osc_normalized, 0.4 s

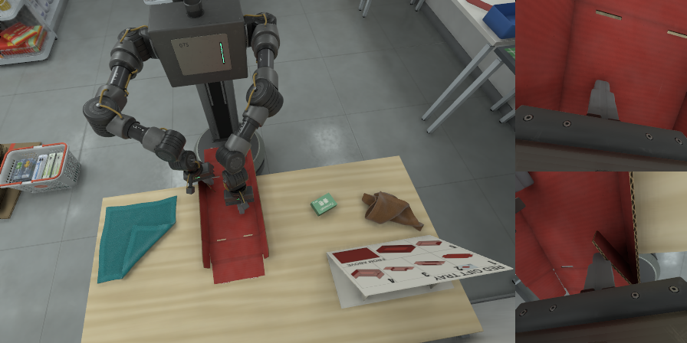R 573 -53 61, 0 28 -96, 0 -96 -28, 0. L 705 60 17, 31 0 -95, 0 -100 0, 0. Base. Camera 1033 97 995, -45 5 -89, 15 99 -2

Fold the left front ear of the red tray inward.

[0.027, -0.030, -0.009, 0.000, 0.000, 0.000, 1.00, 0.000, 0.000, 0.000, 0.000, 0.000, 0.000, 1.00, 0.000, 0.000, 0.000]
